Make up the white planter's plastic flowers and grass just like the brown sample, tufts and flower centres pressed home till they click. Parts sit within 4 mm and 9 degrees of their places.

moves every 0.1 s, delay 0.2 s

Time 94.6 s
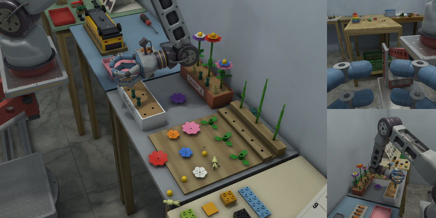C540 R462643465403515480480501598018t518483631i518517631m482517630r482483630e474553485

R548508509497547491500
R556504505496547492500
R563503500495547494500
R566500495495547495500
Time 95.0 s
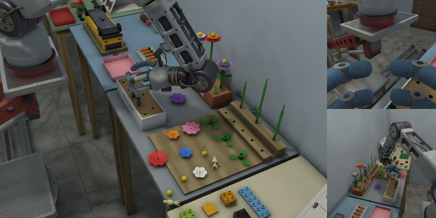C540 R478647467415528544546501589018t518483631i518517631m482517630r482483630e472560464

R567500492495547497500
R567499492494548498500
R568499491495547499500
R568497490496546500500
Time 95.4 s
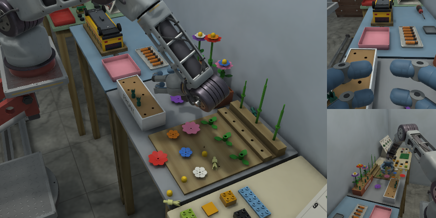C540 R506647466462537585591500541018t518483631i518517631m482517630r482483630e467564450

R568497489497544500500
R566496488498543500500
R561497489499540501500
R553497491499535501500
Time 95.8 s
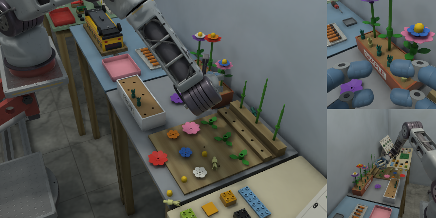C540 R536646462520542588598500478018t518483631i518517631m482517630r482483630e463560447

R539498494499526500500
R525500496499517500500
R512501499499509501500
R504501501
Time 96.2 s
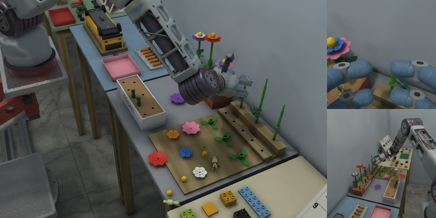C540 R561644456560543567574500433018t518483631i518517631m482517630r482483630e462554452

hold
hold
hold
hold
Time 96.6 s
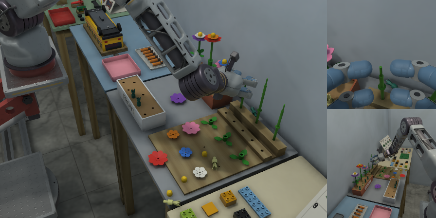C540 R563644456563544564571500429018t518483631i518517631m482517630r482483630e462554452

R500501501
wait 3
R505505505
R509509510
R512513513
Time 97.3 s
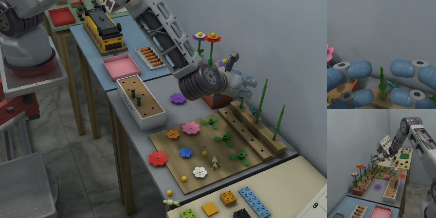C540 R563644456563544564571500429018t518483631i518517631m482517630r482483630e463554452

R513513512
R512513512
R508509509
R504505504
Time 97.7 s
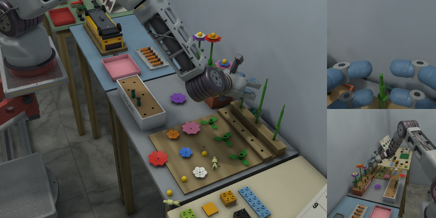C540 R569650462563544564571501429018t518483631i518517631m482517630r482483630e467559455

hold
hold
hold
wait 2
R500499499
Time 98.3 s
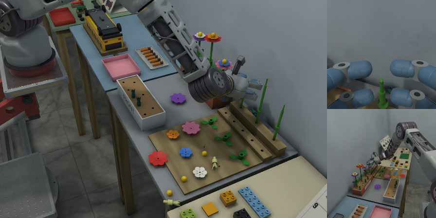C540 R570652463563544564571500429018t518483631i518517631m482517630r482483630e468560456

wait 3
Rt500504500i500496499m500497500r500503500
Rt500506500i500494499m500495500r500505500
hold
Rt500504500i500495500m500495500r500505500
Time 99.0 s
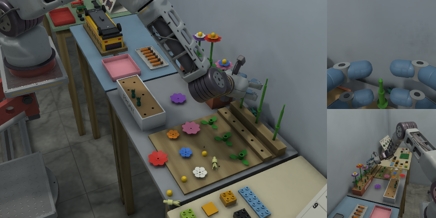C540 R570651463563544564571500429015t518485631i518516631m482516630r482484630e468560455

Rt500503500i500495500m500495500r500505500
Rt500503500i500495500m500495500r500505500
Rt500503500i500495500m500495500r500505500
Rt500504500i500496500m500501500r500499500
